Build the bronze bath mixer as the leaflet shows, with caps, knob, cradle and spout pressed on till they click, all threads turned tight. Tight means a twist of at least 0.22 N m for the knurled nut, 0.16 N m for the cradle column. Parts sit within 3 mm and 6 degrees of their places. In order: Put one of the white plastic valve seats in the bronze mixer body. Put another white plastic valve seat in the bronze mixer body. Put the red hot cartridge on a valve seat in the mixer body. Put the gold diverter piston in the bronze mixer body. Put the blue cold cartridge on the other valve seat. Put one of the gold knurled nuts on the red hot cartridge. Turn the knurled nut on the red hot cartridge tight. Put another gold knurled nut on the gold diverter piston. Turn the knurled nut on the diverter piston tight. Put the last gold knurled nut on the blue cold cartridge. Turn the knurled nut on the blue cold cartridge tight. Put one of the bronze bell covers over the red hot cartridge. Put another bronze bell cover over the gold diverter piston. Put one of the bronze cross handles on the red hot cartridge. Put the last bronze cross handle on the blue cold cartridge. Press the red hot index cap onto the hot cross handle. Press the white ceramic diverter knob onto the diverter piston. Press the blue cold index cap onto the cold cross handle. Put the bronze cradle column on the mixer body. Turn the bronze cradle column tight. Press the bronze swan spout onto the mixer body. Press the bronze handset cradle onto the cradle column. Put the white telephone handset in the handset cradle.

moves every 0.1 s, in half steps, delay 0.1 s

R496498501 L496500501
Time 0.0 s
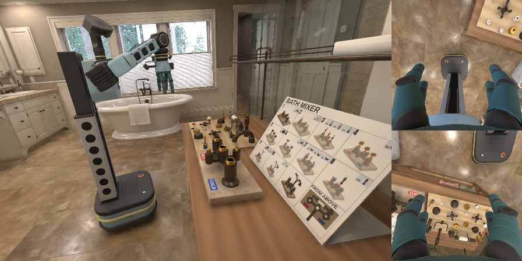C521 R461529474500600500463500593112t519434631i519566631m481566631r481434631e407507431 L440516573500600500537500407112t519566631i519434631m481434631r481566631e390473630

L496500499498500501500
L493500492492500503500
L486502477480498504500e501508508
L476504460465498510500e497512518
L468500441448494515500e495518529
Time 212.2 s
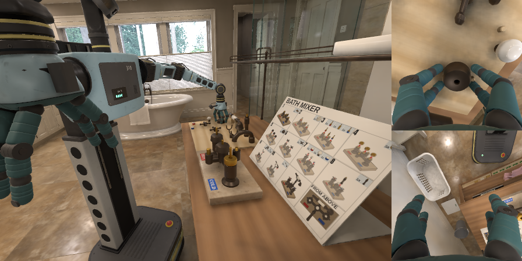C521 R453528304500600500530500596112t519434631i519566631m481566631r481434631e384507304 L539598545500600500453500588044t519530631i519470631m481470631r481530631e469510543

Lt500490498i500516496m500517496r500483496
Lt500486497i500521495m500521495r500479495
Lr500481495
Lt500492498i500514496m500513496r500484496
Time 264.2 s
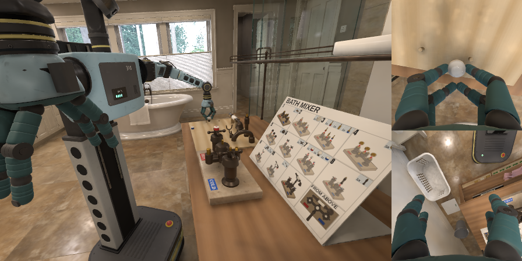C521 R453528304500600500530500596112t519434631i519566631m481566631r481434631e384506304 L518594559500600500405500469024t519520630i519479631m481493626r481506626e449506551

Lt500486496
hold
hold
L498482499
L499468489
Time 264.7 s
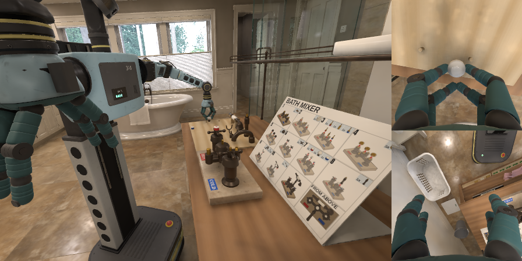C521 R453528304500600500530500596112t519434631i519566631m481566631r481434631e384506304 L518594559500600500405500469024t519520631i519479631m481494626r481506627e449506551

L502456455500502500500
L505454412500504500500
L506454375500514500500
L507454357499522502500
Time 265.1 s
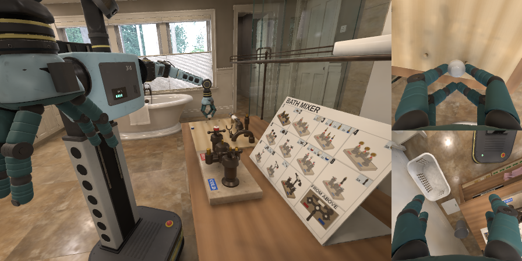C521 R453528304500600500530500596112t519434631i519566631m481566631r481434631e384506304 L518587550500600500404500471024t519520631i519479631m481494626r481506627e447505551

L507456349498532501500
L508458347498538501500
L508460347498544501500
L506460346498548501500
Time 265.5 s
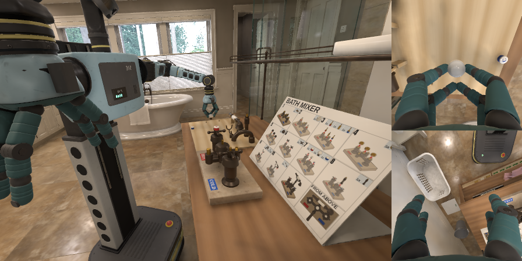C521 R453529304500600500530500596112t519434631i519566631m481566631r481434631e384506304 L520580525500600500401500489024t519520631i519479631m481494626r481506627e452505550

L506458346496552501500
L506458346496554501500
L506458346496556501500
Re501500498 L506458346498556501500e601498448
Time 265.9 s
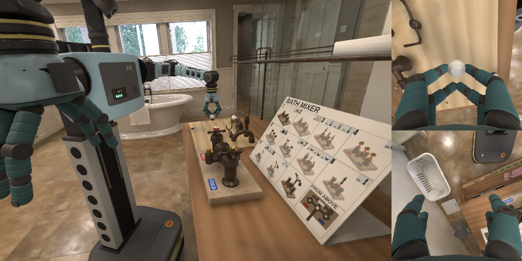C521 R453529304500600500530500596112t519434631i519566631m481566631r481434631e384506304 L521573498499600500402499520024t519520631i519479631m481494626r481506627e465506545

L506456346498558501500e606494437
L507454349496558501500e605488427
L507454349496558501500e599488415
L507452351496556501500e593486407
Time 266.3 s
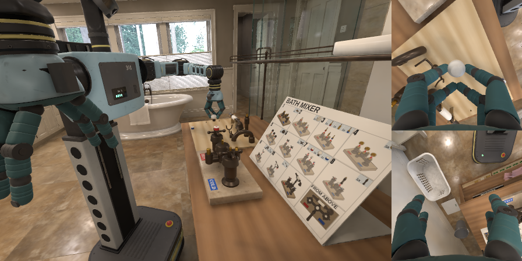C521 R453529304500600500530500596112t519434631i519566631m481566631r481434631e384507304 L523566471498600499415499552024t519520631i519479631m481494626r481506627e483505533

L507452351496554501500e589482393
L509452351496552501500
L509454349496550501500
L508460347494546500500
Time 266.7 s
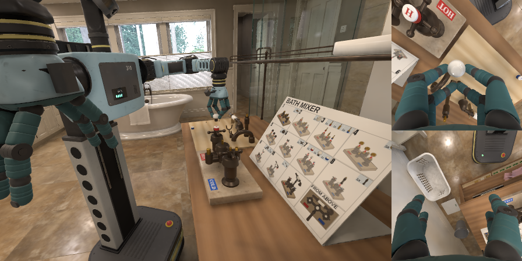C521 R453529304500600500530500596112t519434631i519566631m481566631r481434631e384507304 L524557445496600499436499577024t519520631i519479631m481494626r481506627e498502514

L506476346494542498500
L502494347494536498500e533492362
Re501496498 L498514352496528499500
L495528364496520499500
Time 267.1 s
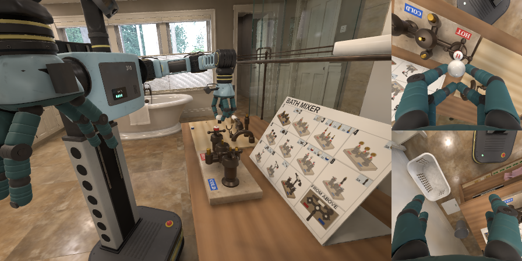C521 R453529304500600500530500596112t519434631i519566631m481566631r481434631e384507304 L525554418495600498457500590024t519520631i519479631m481494626r481506627e505500490

L495528395
L494526430
L497516466499500498500
hold
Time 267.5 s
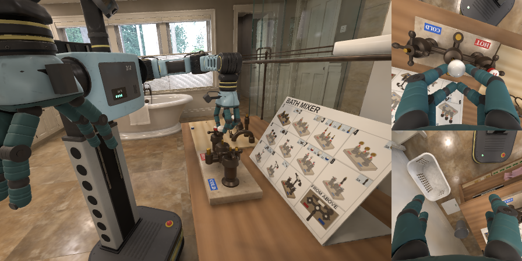C521 R453529304500600500530500596112t519434631i519566631m481566631r481434631e384507304 L524558400495600497463501593024t519520631i519479631m481494626r481506627e505502475

L500502500
hold
L499500502498500499500
hold
hold
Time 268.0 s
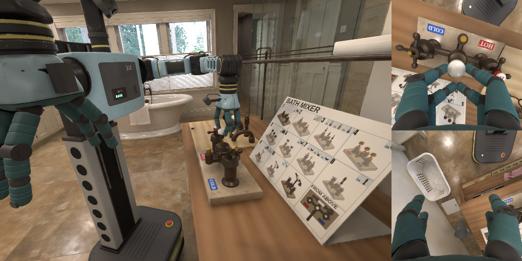C521 R453529304500600500530500596112t519434631i519566631m481566631r481434631e384507304 L525559399496600497463501593024t519520631i519479631m481494626r481506627e505502475

L499498504
hold
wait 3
L498498506
hold
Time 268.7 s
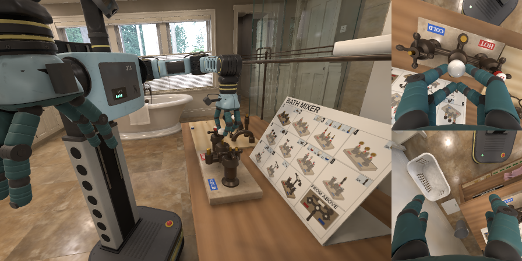C521 R453529304500600500530500596112t519434631i519566631m481566631r481434631e384507304 L525559399496600497463501593024t519520631i519479631m481494626r481506627e505502475

hold
hold
L499500502
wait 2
L499504504503500495500
L499510504505500491500
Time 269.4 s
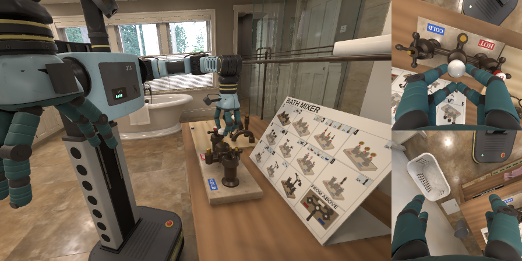C521 R453529304500600500530500596112t519434631i519566631m481566631r481434631e384507304 L525559400496600497463501593024t519520631i519479631m481494626r481506627e505502475

L498516501505500491500
L498520501
L498522501
L499522504
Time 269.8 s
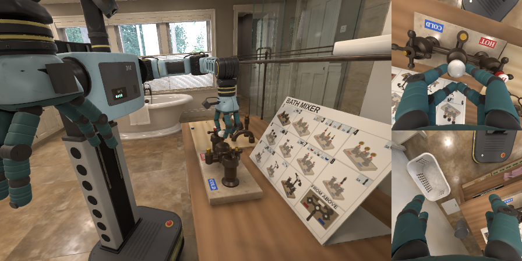C521 R453529304500600500530500596112t519434631i519566631m481566631r481434631e384507304 L525562400500600499463501593024t519520631i519479631m481494626r481506627e505503474

hold
hold
hold
L498506501t500484494i500526489m500510495r500490495
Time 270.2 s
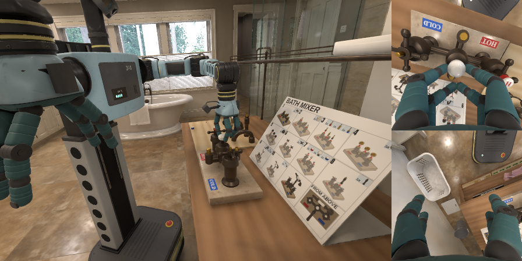C521 R453529304500600500530500596112t519434631i519566631m481566631r481434631e384507304 L525564400500600499463501593024t519520631i519479631m481494626r481506627e505504474

L499512502t500473487i500540476m500523484r500476484
L499518502t500467481i500547465m500532474r500468474
L499522502t500467481i500547465
Lt500467481i500548464m500532474r500468473
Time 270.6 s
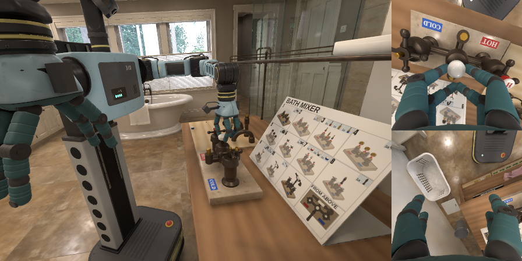C521 R453528304500600500530500596112t519434631i519566631m481566631r481434631e384507304 L525565400500600499463501593022t518518630i519480630m481495626r481505626e505505474

Lt500467481i500547465
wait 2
L499510502
L499504502
L499498502
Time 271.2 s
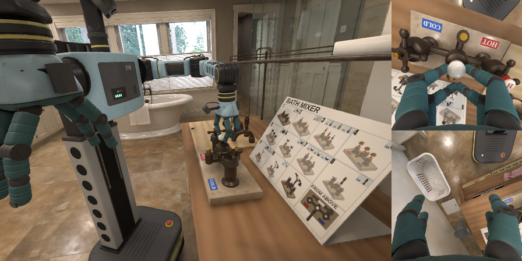C521 R453529304500600500530500596112t519434631i519566631m481566631r481434631e384506304 L525565400500600499463501593022t518518630i519480630m481495626r481505626e505505474

L498494501
L498492501
hold
hold
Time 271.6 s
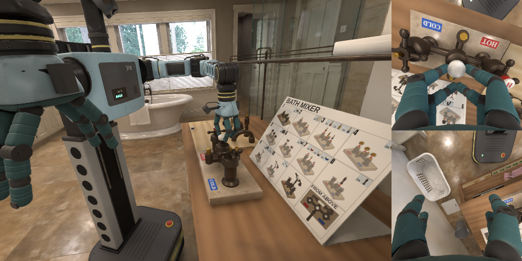C521 R453529304500600500530500596112t519434631i519566631m481566631r481434631e384507304 L525565400500600499463501593022t518519630i519480630m481495626r481505626e505505475

Lt500473487i500539477m500525482r500474481
Lt500490497i500515495m500509495r500490495
Lt500501500i500499500m500499500r500501500
Lt500503500i500497500m500497500r500503500
Lt500504499i500495499m500496500r500505500
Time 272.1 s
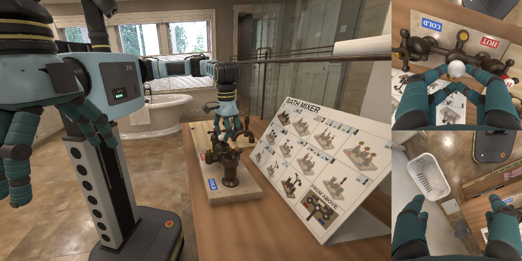C521 R453529304500600500530500596112t519434631i519566631m481566631r481434631e384507304 L525565400500600499463501593026t518521631i519478631m481493626r481506627e505504475

Lt500509500i500490500m500484503r500517503
Lt500511500m500482504r500518504
Lt500507501i500496501m500483504r500517504
Lt500501501
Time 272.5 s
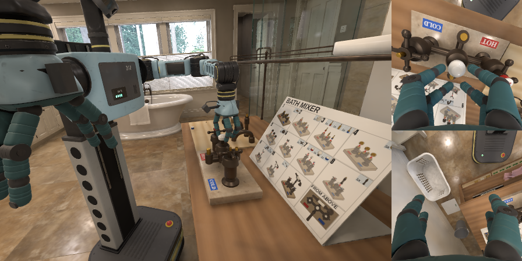C521 R453529304500600500530500596112t519434631i519566631m481566631r481434631e384507304 L525564400500600499463501593044t518531630i519470631m481480629r481520630e505504474

Lm500494501r500506500
L499498502t500497500r500503500
L499484502r500502500
L499468504t500499500
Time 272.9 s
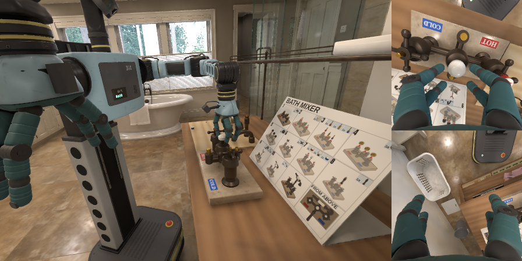C521 R453529304500600500530500596112t519434631i519566631m481566631r481434631e384507304 L525564400500600499463501593043t518529631i519471631m481472631r481528631e505504474

L496454515m500499500
L491448533
L481460570500496500500
L472478606500492500500t500499500i500502500m500501500r500499500
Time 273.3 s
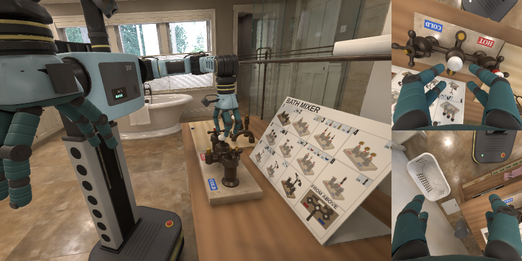C521 R453529304500600500530500596112t519434631i519566631m481566631r481434631e384507304 L524557403500600499463501593042t518529631i519471631m481472631r481528631e505501480

L464494635502486501500i500501500e490492632
L461502647504482501500i500501500m500501500
L458510650504476501500t500495499i500508498m500507499r500492499
L458518648506472500500t500499500i500501500m500500501r500499500
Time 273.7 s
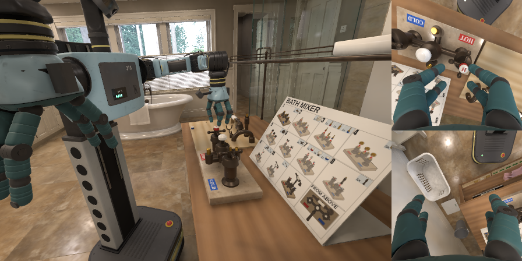C521 R453529304500600500529500596112t519434631i519566631m481566631r481434631e384507304 L518555425501600499456501590040t518528631i519472631m481472631r481528631e502500503

L463530647506468500500t500493498i500511497m500510498r500490498
L467542645506466500500t500499500i500501500m500500501r500500501
L470552643506466500500t500500501i500499501r500501501
L470556643506464500500t500501501i500499501m500499501r500501501
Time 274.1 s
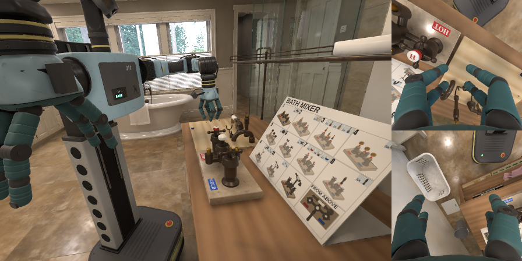C521 R453529304500600500530500596112t519434631i519566631m481566631r481434631e384507304 L512561449502600502440500580029t518523630i519478630m481478630r481522630e491504525

L468554643504464499500i500498501m500498500r500502500
L467552645505464497500i500501500m500502500r500498500
L464550643505464497500t500499500i500500501m500501500r500501500
L462548643505464497500m500501500r500500501
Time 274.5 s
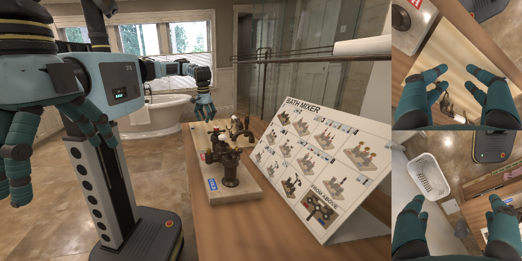C521 R453529304500600500530500596112t519434631i519566631m481566631r481434631e384507304 L507570474503600504424499565032t518524631i519476631m481477631r481523631e471506542

L460548642505466497500m500499500r500501500
Re500496500 L458546642505468497500m500499500e361498541
L456546639505472497500i500500499e362496529
L455546637505476497500e367492518
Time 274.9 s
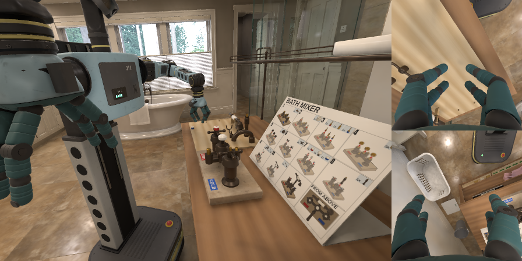C521 R453529304500600500530500596112t519434631i519566631m481566631r481434631e384506304 L501578498504600507413500549031t518524631i519476632m481476631r481524631e447506551

L454546633505480497500e381488505
L455542622504486499500e397484497
L462532595
L472524567
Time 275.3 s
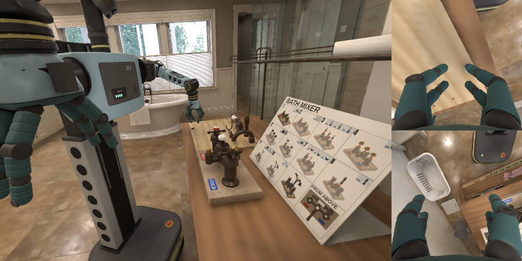C521 R453529304500600500530500596112t519434631i519566631m481566631r481434631e384506304 L493586521504600509408500539031t518524631i519476631m481476631r481524631e428503551

L484512535
hold
hold
hold
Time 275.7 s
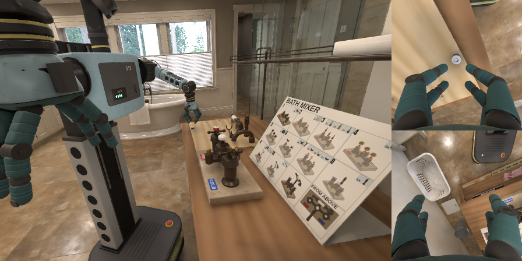C521 R453529304500600500530500596112t519434631i519566631m481566631r481434631e384506304 L491588527504599510408500538031t518524631i519476631m481476631r481524631e425502551

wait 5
L499500498
hold
hold
L500500500
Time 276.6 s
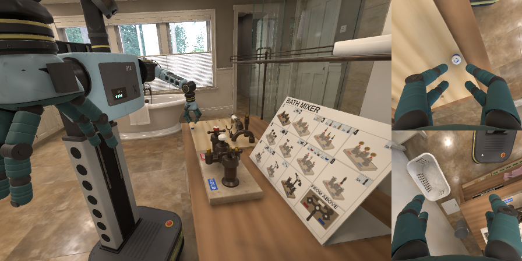C521 R453529304500600500530500596112t519434631i519566631m481566631r481434631e384506304 L491588527504599510408500538031t518524631i519476631m481476631r481524631e425503551

hold
hold
L500508500
L498518499
L498532501
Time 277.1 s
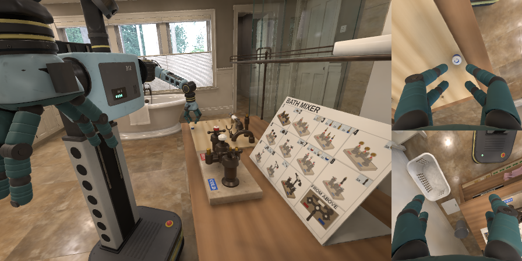C521 R453529304500600500530500596112t519434631i519566631m481566631r481434631e384506304 L491590526504599510408500539031t518524631i519476631m481476631r481524631e426503551

L498540501
L499538502
L500530500
L498518499
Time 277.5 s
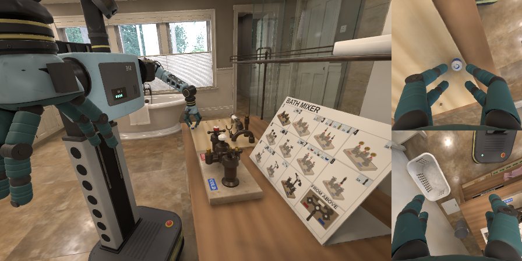C521 R453528304500600500530500596112t519434631i519566631m481566631r481434631e384506304 L491596527503599510408499538031t518524631i519476631m481476631r481524631e430503551

L498508499
hold
Lt500494500i500505500m500506500r500494500
Lt500488500i500511500m500512500r500488500
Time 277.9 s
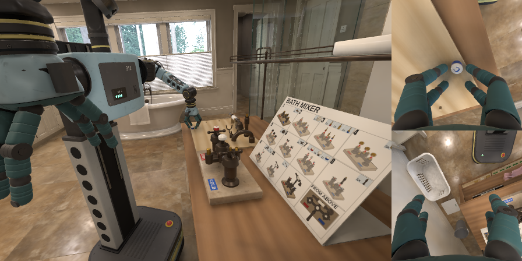C521 R453529304500600500530500596112t519434631i519566631m481566631r481434631e384506304 L491597526504599510408500539030t518523631i519477631m481477631r481523631e431503551

Lt500491500i500509500m500509500r500491500
Lt500496499i500506499m500506499r500494499
Lt500495497i500510496m500508496r500492496
Lt500494497i500512496m500508496r500491496
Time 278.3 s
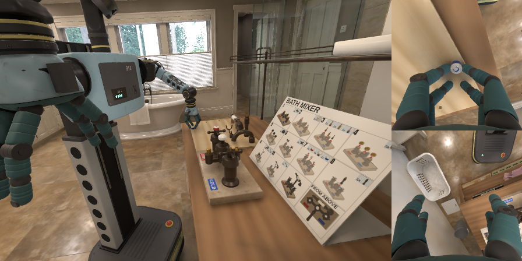C521 R453529304500600500530500596112t519434631i519566631m481566631r481434631e384506304 L491597526504599510408500538017t518516631i519483631m481487630r481514630e431503551

Lt500492497i500512495m500509496r500491496
Li500512496m500506498r500494498
hold
Lm500502500r500498500
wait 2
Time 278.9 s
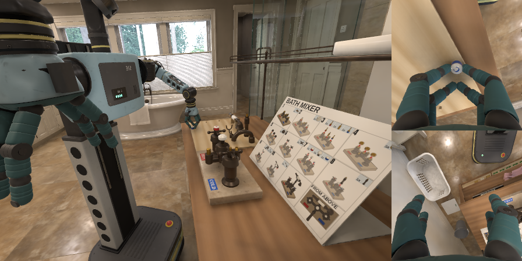C521 R453529304500600500530500596112t519434631i519566631m481566631r481434631e384506304 L491597526504599510408500538016t518516631i519483631m481493628r481507628e431503551

L500484500e485502500
L502470492e486504498
L515458460
L527456422
L536456388500502500500
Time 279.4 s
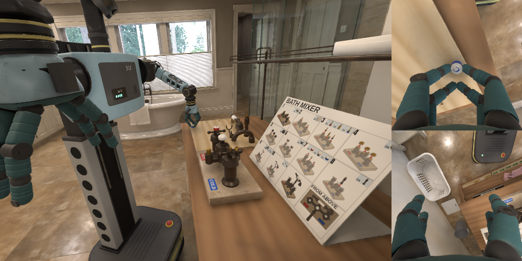C521 R453528304500600500530500596112t519434631i519566631m481566631r481434631e384506304 L492592523504599510408500538016t518516631i519483631m481493628r481507628e432504552

L541456370500504500500
L541454362498506499500
L535454360498508499500
L530452359498508499500
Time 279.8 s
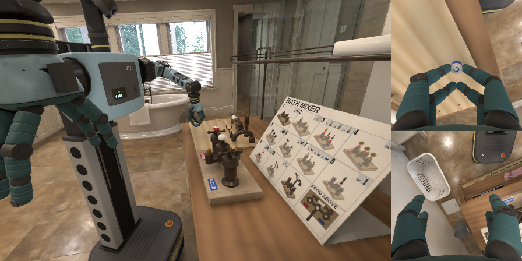C521 R453529304500600500530500596112t519434631i519566631m481566631r481434631e384506304 L499584501504599510409500541016t518516631i519483631m481493628r481507628e453507550

L526450358498508499500
L523446359498510499500e641494430
L521444359498510499500
L517442360500510500500
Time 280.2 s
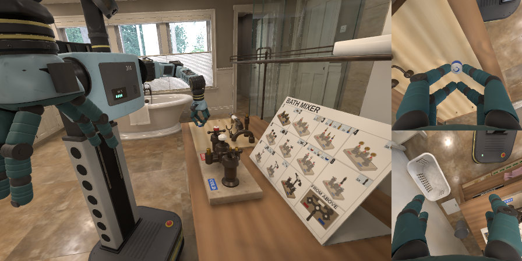C521 R453529304500600500530500596112t519434631i519566631m481566631r481434631e384506304 L504576476505599510411500545016t518516631i519483631m481493628r481507628e477506539

L514442361498510499500
L513442360498512499500
L513442360498512499500e584474380
L515444359498512499500e572472372
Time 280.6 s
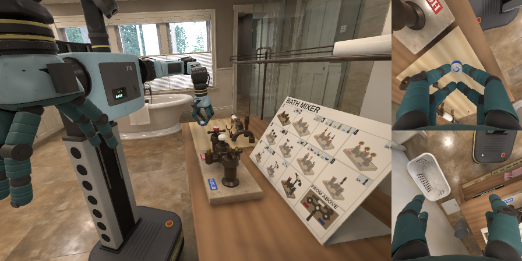C521 R453529304500600500530500596112t519434631i519566631m481566631r481434631e384506304 L507566452505599510414500551016t518516631i519483631m481493628r481507628e495503519

L517446358498510499500e558470362
L524454357498510499500
L529462354498510499500
L537472355496510499500
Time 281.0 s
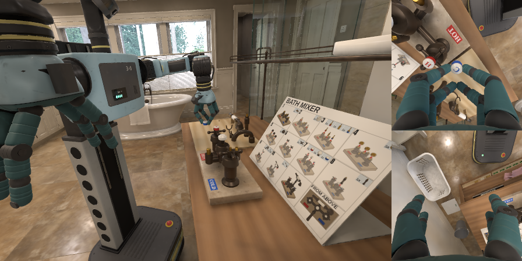C521 R453529304500600500530500596112t519434631i519566631m481566631r481434631e384507304 L510557427506599510417499556016t518516631i519483631m481493628r481507628e504498495

L541484356496508499500
L547494357496508499500
L550504360e478504349
L551512365497506497500
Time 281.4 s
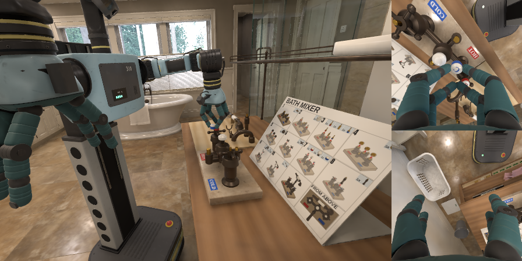C521 R453529304500600500530500596112t519434631i519566631m481566631r481434631e384507304 L517554401505599509420498560016t518516631i519483631m481493628r481507628e504499469

L548516376
L538518405
L527514437
L517508469
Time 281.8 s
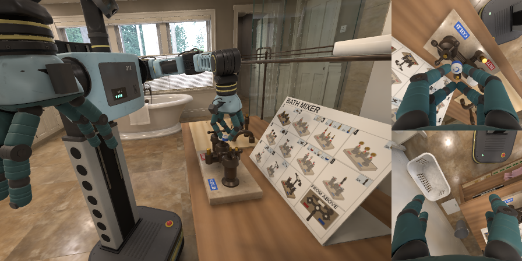C521 R453529304500600500530500596112t519434631i519566631m481566631r481434631e384506304 L524557380505599509421498562016t518516631i519483631m481493628r481507628e495501447

hold
hold
hold
L501500504
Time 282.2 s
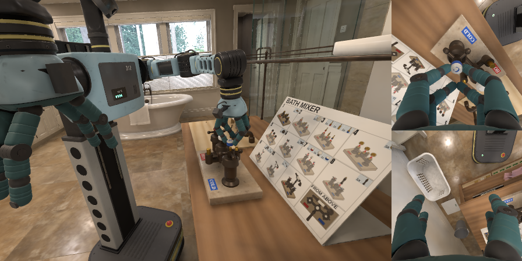C521 R453529304500600500530500596112t519434631i519566631m481566631r481434631e384506304 L526557377506599508421500562016t518516631i519483631m481493628r481507628e494502444

hold
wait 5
L497498505
hold
hold
